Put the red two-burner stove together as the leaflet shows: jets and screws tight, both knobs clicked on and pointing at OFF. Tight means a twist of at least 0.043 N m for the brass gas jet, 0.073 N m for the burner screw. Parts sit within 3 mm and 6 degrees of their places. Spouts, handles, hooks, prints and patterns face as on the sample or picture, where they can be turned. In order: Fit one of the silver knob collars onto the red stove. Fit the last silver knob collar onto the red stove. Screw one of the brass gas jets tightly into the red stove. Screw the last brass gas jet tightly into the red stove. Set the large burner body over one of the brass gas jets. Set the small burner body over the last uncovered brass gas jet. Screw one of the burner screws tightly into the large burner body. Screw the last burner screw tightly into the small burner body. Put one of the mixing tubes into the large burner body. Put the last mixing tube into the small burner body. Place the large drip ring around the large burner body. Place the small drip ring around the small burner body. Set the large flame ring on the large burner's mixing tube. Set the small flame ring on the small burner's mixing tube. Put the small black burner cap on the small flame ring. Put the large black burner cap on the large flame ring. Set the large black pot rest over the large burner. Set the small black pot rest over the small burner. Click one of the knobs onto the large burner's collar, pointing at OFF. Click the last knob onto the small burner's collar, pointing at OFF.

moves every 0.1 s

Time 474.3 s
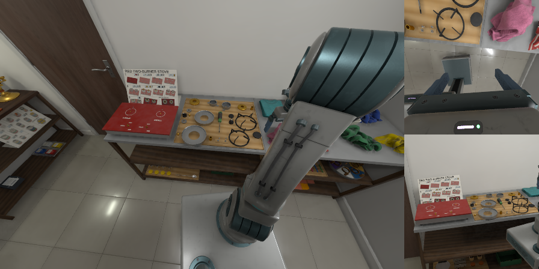C551 R589626355501600500600499508110e543525293

hold
B500500502
B500500508
B501500518
B501500528
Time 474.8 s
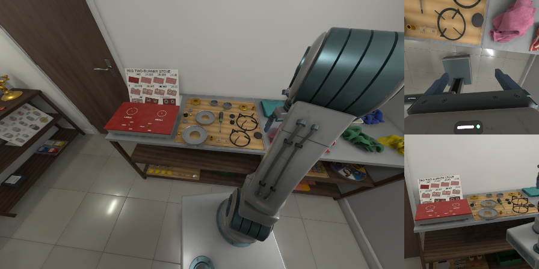C551 R589626355501600500600499508110e543525293

B501500537
R499500500 B502500544
R499500500 B502500552
B502500559
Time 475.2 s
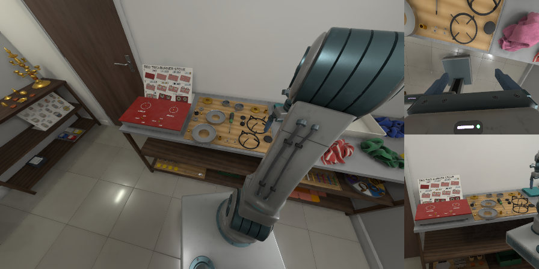C551 R589626355501600500600499508110e543525292

B502500565
B503500571
B503500576
R499500501 B503500581
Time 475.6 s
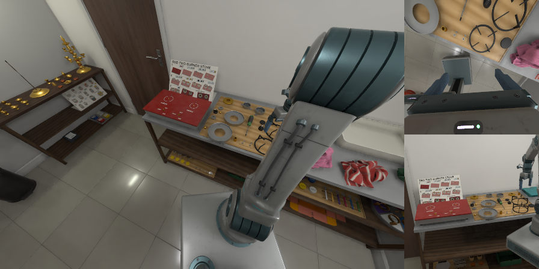C551 R589626355501600500600499508110e543525292

B503500584
B504500587
B504500589
B504500590
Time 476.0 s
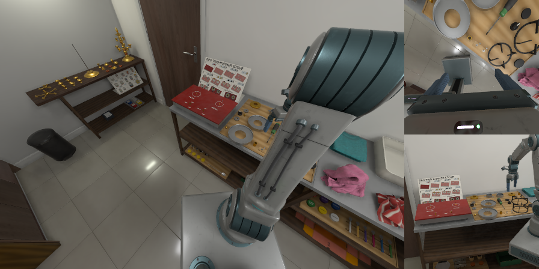C551 R588626356501600500600499508110e543525293

B503500589
B503500588
B503500586
B503500583
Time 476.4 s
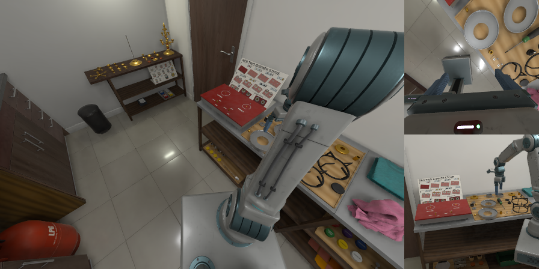C551 R588626356501600500600499508110e541525293

B503500579
B503500574
B503500568
B503500561
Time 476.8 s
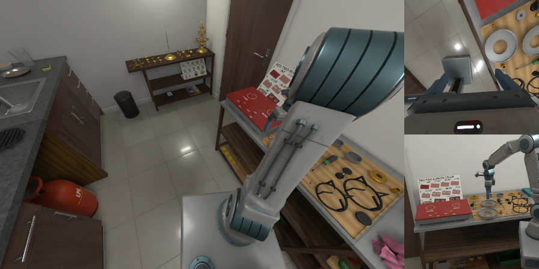C551 R588626356501600500600499508110e542525293

R501500499 B502500554
B502500547
B501500539
B501500530
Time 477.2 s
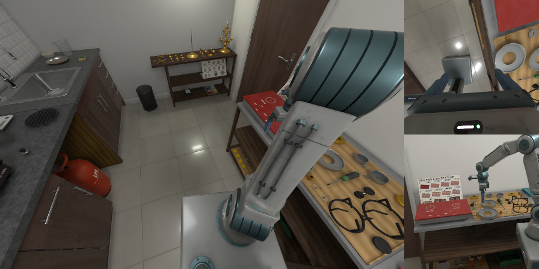C551 R589626355501600500600499508110e543525293

B501500521
B501500512
R501500500 B501500503
B502500494
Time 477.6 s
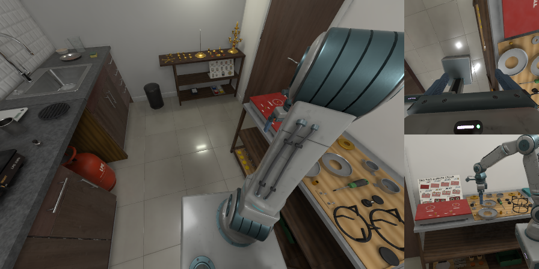C551 R589626355501600500600499508110e543525292

B504500486
B507500477
R501500500 B510500470
B512500463
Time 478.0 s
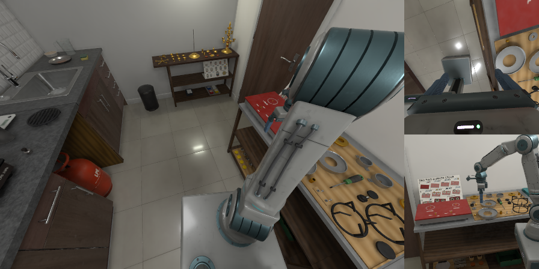C551 R589626355501600500600499508110e543525293

B515499456
B517499449
B519499443
B521499439
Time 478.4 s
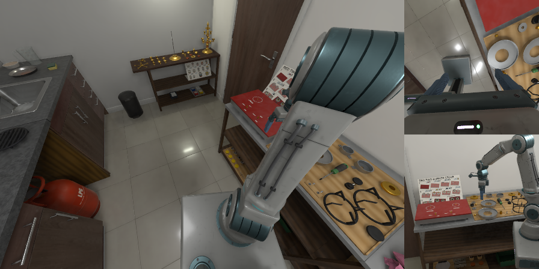C551 R589626355501600500600499508110e543525292

R501500499 B523499433
B525498428
B526498423
B527498419
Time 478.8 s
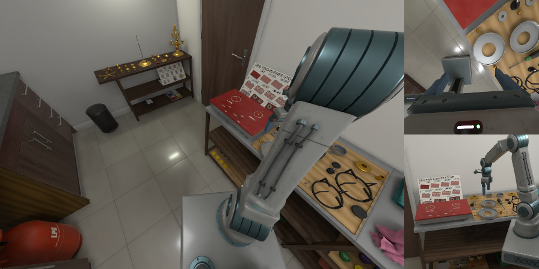C551 R589626355501600500600499508110e543525293

B528498417
B529498414
B530497412
B530497411
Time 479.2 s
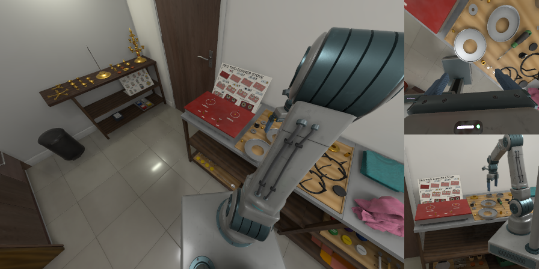C551 R589626355501600500600499508110e543525293

B530497411
B530497414
B529497414
B529497416
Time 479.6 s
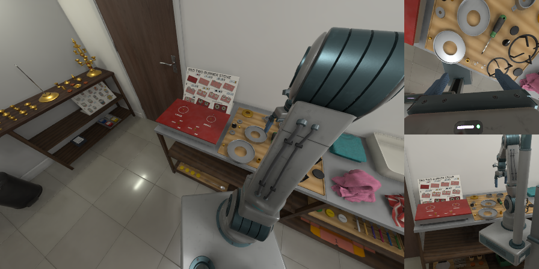C551 R589626355501600500600499508110e543525292

B528497418
B527498422
B525498426
B524498430
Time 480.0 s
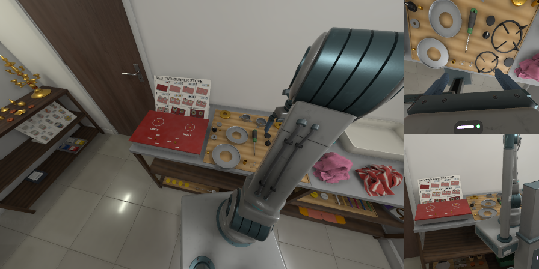C551 R589626355501600500600499508110e543525292

B522498433
B520498439
B518498446
B516498452
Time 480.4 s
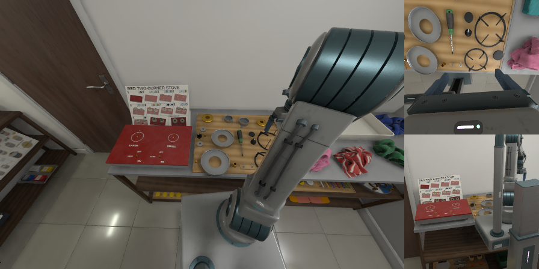C551 R589626355501600500600499508110e543525293

R499500500 B514499460
B511499467
B509499474
B506499479
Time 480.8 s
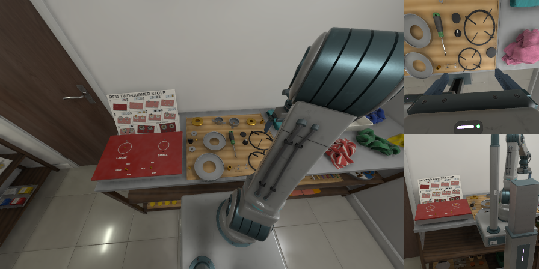C551 R589626355501600500600499508110e543525292

R500500500 B504499487
R499500501
hold
hold
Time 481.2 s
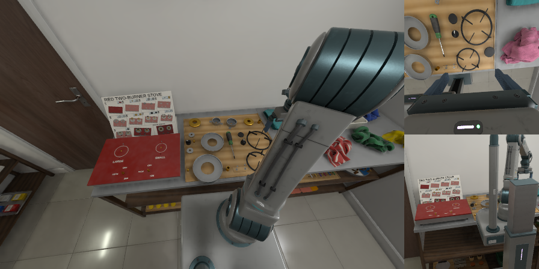C551 R589626355501600500600499508110e543525293

hold
R487506505500499500460 B500500500
R472512511500498500460
R459518516500497500460
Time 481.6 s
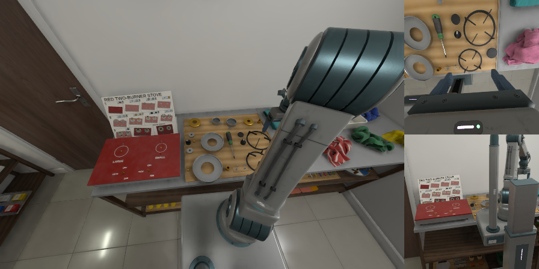C551 R585627357500600500600500509092e541525294

R454520518500496500480
R452522519500496500500
R451522520500497500500
R451522519500497500500
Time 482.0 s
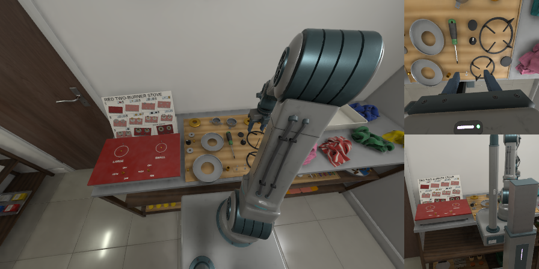C551 R564637365501600500599499514057e538527299

R452521519500496500500
R452521519500496501500
R451522520500496501500
R451522520500496500500
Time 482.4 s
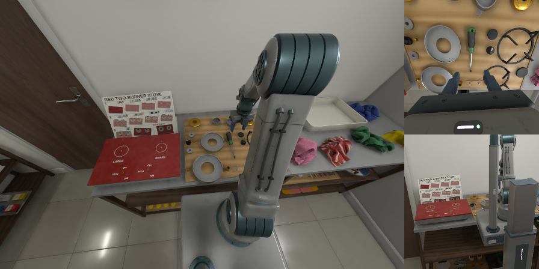C551 R547645372500600499598500519057e533530307

R451522520501496500500
R451521519501496500500
R452522519500497501500
R452522519500497501500
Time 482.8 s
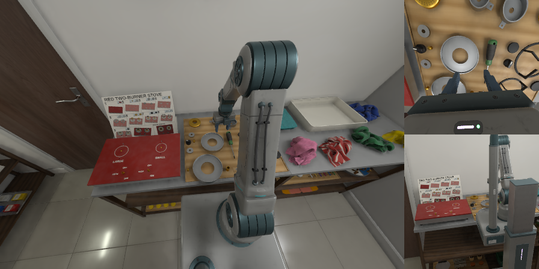C551 R525655382501600500597499525057e526536318

R451522520500496500500
R451521519501496500500
R451521519500496500500
R452522520500497501500
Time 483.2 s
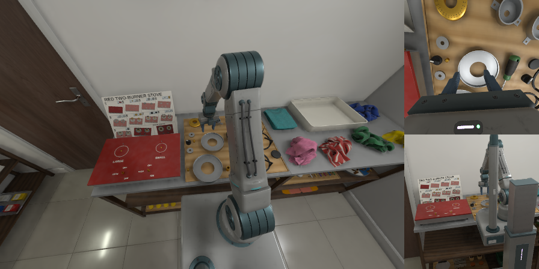C551 R504664390501600500595499530057e517544327

R452522520500497501500
R454522518501496500500
R459521516501496500500
R468521513
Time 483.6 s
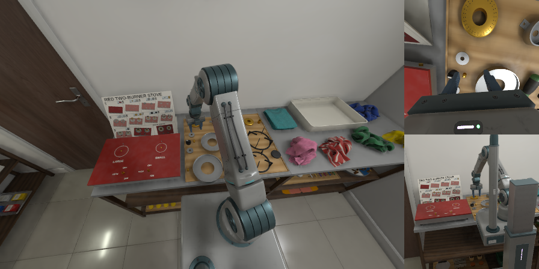C551 R486673397501600500594500535057e506555336

R478520510
R489517505500499500500
R496513502
R500511500
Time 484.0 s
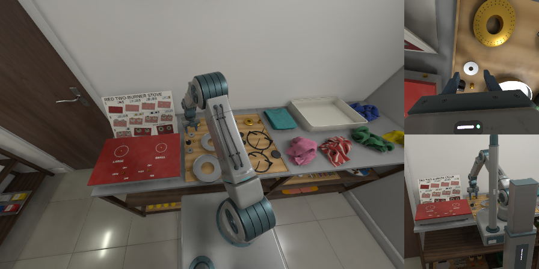C551 R480680400501600500593500536057e502562339

R501509500
hold
R500501500
hold
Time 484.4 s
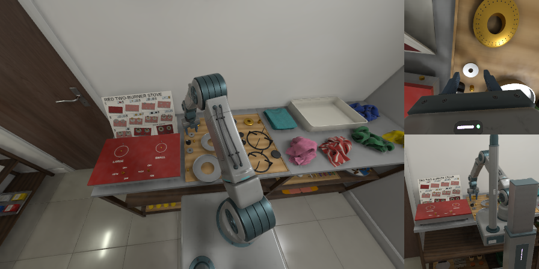C551 R480683400500600500593500536057e502563340

R500500500
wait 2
R499507500
R498514500501500501500
R498516500
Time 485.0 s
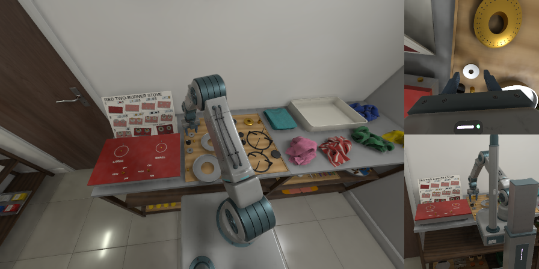C551 R479685400500600500593500536057e502565341

R500512499
hold
R500502500
R500500500
hold
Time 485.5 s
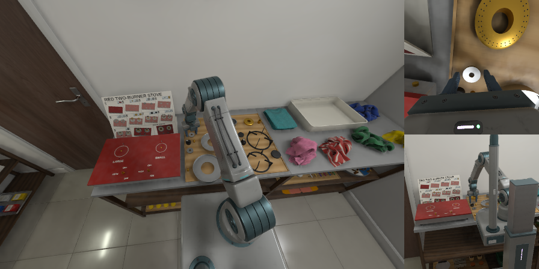C551 R479689400500600501593500536057e501566342

hold
R500501500
R500503500
R500504500
R500503500
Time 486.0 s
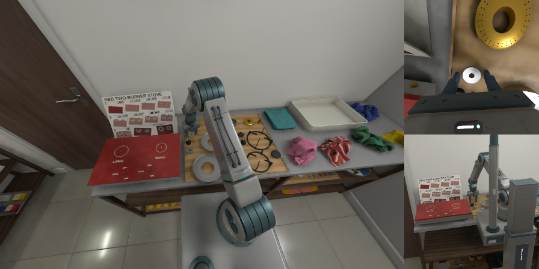C551 R479690400500600501593500536057e501567343

R500503500
R500503500
R500500500
hold
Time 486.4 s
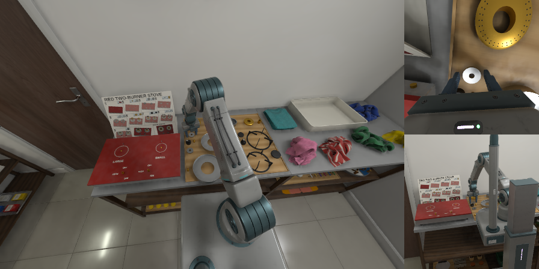C551 R479690400500600501593500536057e501567343

hold
hold
hold
hold
R500499500500500500460
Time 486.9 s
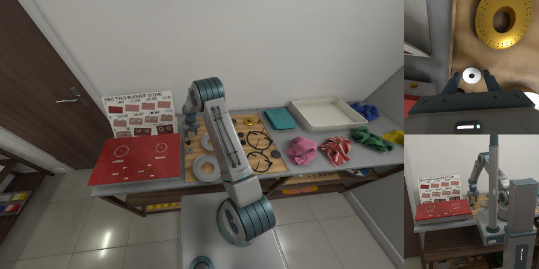C551 R479690400500600501593500536057e501567343

R500499500500500500460
R500499500500500500460
hold
hold
R500483500
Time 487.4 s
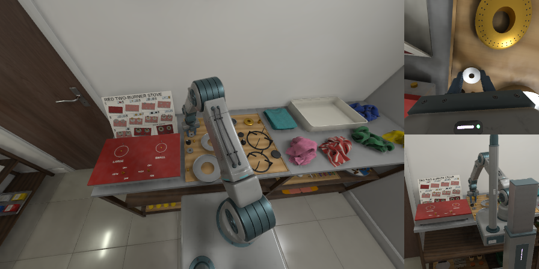C551 R479690400500600501593500536039e501567343

R499465499
R495451495
R489449488499499500500
R477456479499498500500
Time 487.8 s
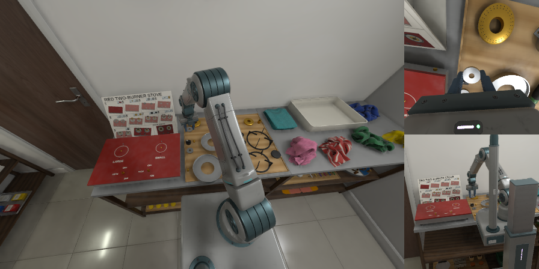C551 R476670397499600500593500537039e503557335

R468467470500497500500
R461480464500496500500
R458488461500496500500
R457494460499496500500
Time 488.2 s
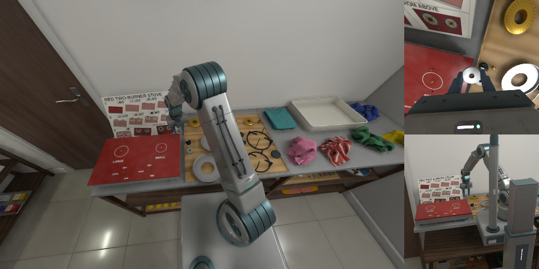C551 R460662382499600501591500542039e497549325

R457496460499495500500
R457496460500495500500
R457496460500496500500
R457496460500496500500
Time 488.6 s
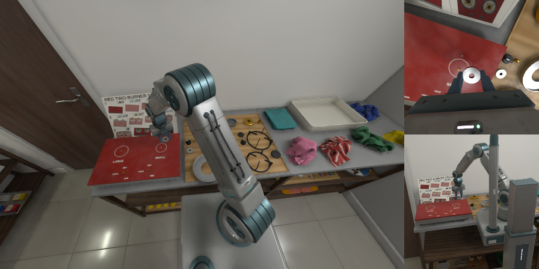C551 R442661366500600500588500547039e490546317

R457497461500496500500
R457497461500496500500
R457497460499496500500
R457497460499495500500
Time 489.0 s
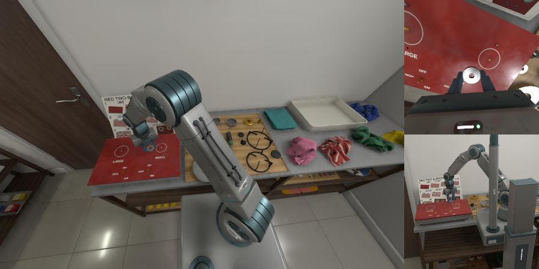C551 R424660350500600500585500552039e482547309

R457496461500495501500
R457496460500496501500
R457496460500496500500
R458497462500496500500
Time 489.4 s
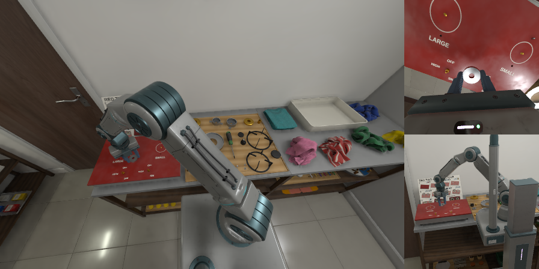C551 R406658334500600500582500558039e473549302

R461498464500496500500
R469504471500497500500
R477509478500498501500
R487512488
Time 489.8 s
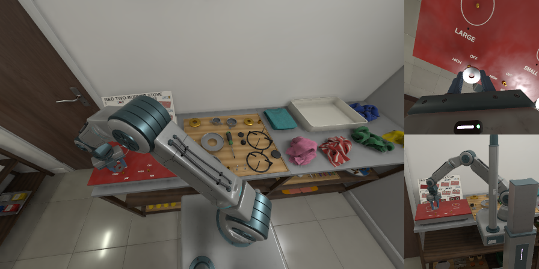C551 R394660323499600500579500561039e466554297

R495511495
R499511500500500500500
R500509501
R500505500
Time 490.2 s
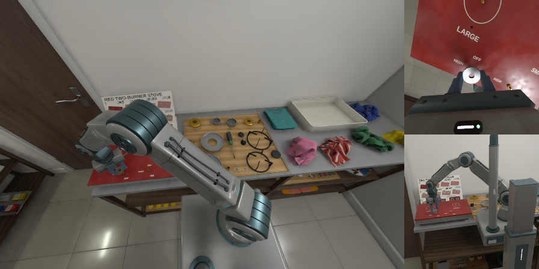C551 R393664322499600500579501561039e463557298

R501502500
hold
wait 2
R500501500
R500503501
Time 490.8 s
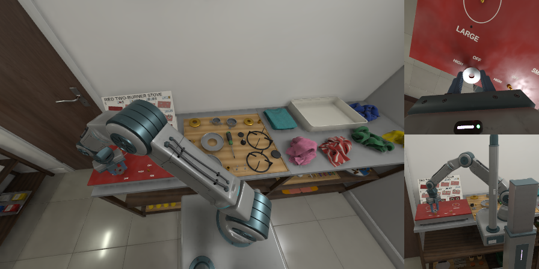C551 R393665322499600500579501561039e463557298

R500505501
R500505501501500500500
R500505501
R500506500
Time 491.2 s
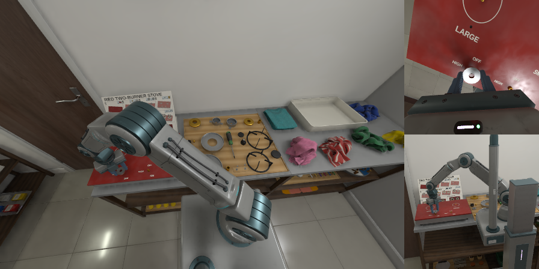C551 R393667322499600501579500561039e462558298

R500506500
R500506500
R500505500
R501506500
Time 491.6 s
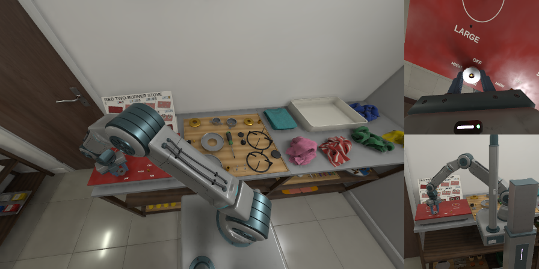C551 R393670323499600501579500561039e461559298

R501506500
R500506500
R500505500
R501506500
